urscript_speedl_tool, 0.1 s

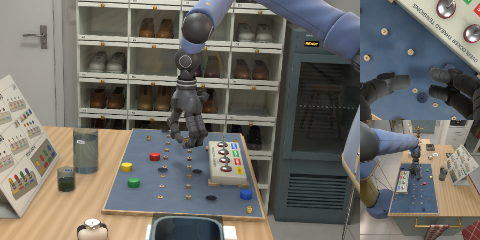R 36 530 1513, 1 100 1, 56 0 -83, 29, tips 0 -27 158, 15 25 160, -15 25 160. Camera 610, 1 29 96, 100 -4 0

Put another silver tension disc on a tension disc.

speedl(in_tool([-0.199, -0.016, 0.075, 0.01, 0.00, -1.24]), a=5)
rq_move(206)
set_thumb([0.000, 0.000, 0.000])
set_index([0.000, 0.000, 0.000])
set_middle([0.000, 0.000, 0.000])
